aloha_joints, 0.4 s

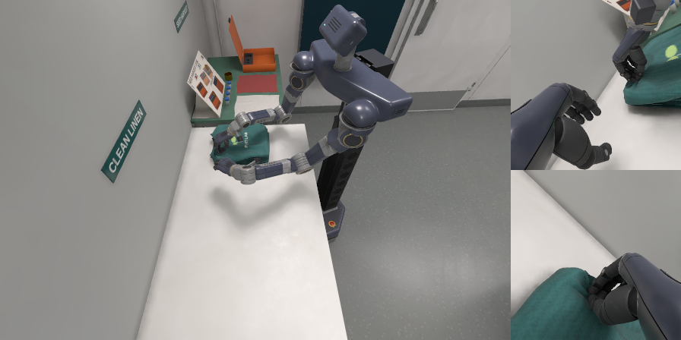R joints 55 24 -67 99 2 -66 28, 544 -234 65, 16 -3 -99, 97 -16 16, 0, tips 15 45 121, 20 57 125, 3 56 124, -13 53 122, -28 54 110. L joints -35 37 41 77 33 -81 -68, 563 -34 131, 18 -38 -91, -39 82 -42, 44, tips 15 -18 124, 21 -76 125, 4 -76 125, -13 -77 122, -28 -79 109. Torso joints 604. Base. Camera 626 716 1030, -17 -60 -78, -94 34 -5
[-0.610, 0.645, 0.718, 1.346, 0.583, -1.420, -1.180, 0.45, 0.015, -0.018, 0.124, 0.021, -0.076, 0.125, 0.004, -0.076, 0.125, -0.013, -0.077, 0.122, -0.028, -0.079, 0.109, 0.961, 0.412, -1.167, 1.724, 0.035, -1.145, 0.487, 0.00, 0.015, 0.045, 0.121, 0.020, 0.057, 0.125, 0.003, 0.056, 0.124, -0.013, 0.053, 0.122, -0.028, 0.054, 0.110, 0.604, 0.000, 0.000, 0.000]

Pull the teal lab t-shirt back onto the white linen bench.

[-0.610, 0.645, 0.718, 1.346, 0.583, -1.420, -1.180, 0.45, 0.015, -0.018, 0.124, 0.021, -0.076, 0.125, 0.004, -0.076, 0.125, -0.013, -0.077, 0.121, -0.027, -0.080, 0.109, 0.960, 0.414, -1.164, 1.730, 0.038, -1.153, 0.486, 0.00, 0.018, 0.067, 0.111, 0.020, 0.041, 0.118, 0.004, 0.048, 0.121, -0.013, 0.052, 0.122, -0.028, 0.053, 0.110, 0.604, 0.000, 0.000, 0.000]
